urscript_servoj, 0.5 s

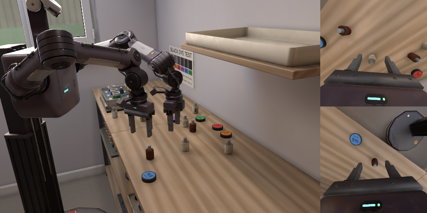R joints 122 32 -119 107 -71 22 98, 467 -142 145, 0 0 -100, -90 44 0, 68. L joints 107 -4 -119 56 -73 31 133, 585 -7 114, 0 0 -100, 30 96 0, 68. Torso joints 691. Base. Camera 678 -1089 587, -13 93 -33, 99 12 -6
servoj([2.1300, 0.5591, -2.0803, 1.8735, -1.2466, 0.3831, 1.7161]) # right
rq_move(97) # right
servoj([1.8680, -0.0632, -2.0800, 0.9859, -1.2804, 0.5364, 2.3229]) # left
rq_move(97) # left
set_torso([0.691])
set_base([0.000, 0.000, 0.0000])

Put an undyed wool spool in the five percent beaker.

servoj([2.1291, 0.5558, -2.0805, 1.8708, -1.2466, 0.3834, 1.7161]) # right
servoj([1.8672, -0.0624, -2.0809, 0.9844, -1.2793, 0.5373, 2.3213]) # left
set_base([0.009, -0.023, -0.0301])
